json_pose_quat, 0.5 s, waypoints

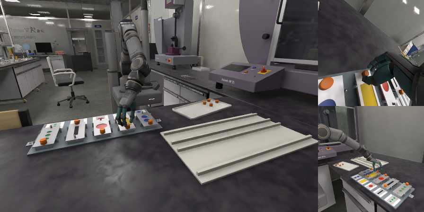R 594 -125 849, 4 -5 -100, 64 -76 7, 25, tips 13 21 105, 17 58 105, 3 59 106. Base. Camera 1146 -219 1112, -87 34 -35, 37 93 -1
{"arm": {"position": [0.594, -0.125, 0.849], "rotation": [0.033, 0.939, 0.342, 0.011], "gripper": 0.025, "thumb": [0.013, 0.021, 0.105], "index": [0.017, 0.058, 0.105], "middle": [0.003, 0.059, 0.106]}, "base": [0.000, 0.000, 0.000]}

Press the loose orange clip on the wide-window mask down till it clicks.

{"arm": {"position": [0.595, -0.125, 0.837], "middle": [0.004, 0.059, 0.106]}}
